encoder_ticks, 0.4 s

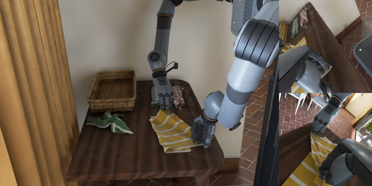R joints 78 49 -127 98 -12 17 69, 400 -55 87, -5 0 -100, -13 99 1, 0, tips 16 35 123, 23 44 122, 6 48 125, -13 47 121. L joints 57 64 -128 115 -29 -15 65, 284 140 22, 11 13 -98, -9 99 12, 29, tips 16 -24 123, 26 -70 125, 6 -69 125, -15 -70 121. Torso joints 763. Base. Camera 538 1063 648, -1 -92 -40, -100 3 -4
2939,2611,602,3167,1911,2246,2832,0,16,35,123,23,44,122,6,48,125,-13,47,121,2700,2779,596,3353,1720,1875,2787,29,16,-24,123,26,-70,125,6,-69,125,-15,-70,121,763,0,0,2048

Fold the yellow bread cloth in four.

2939,2611,601,3167,1911,2246,2832,0,19,52,116,22,36,119,6,41,122,-13,48,121,2706,2791,608,3362,1732,1910,2792,29,17,-24,123,26,-69,125,6,-69,125,-15,-69,121,763,0,0,2048
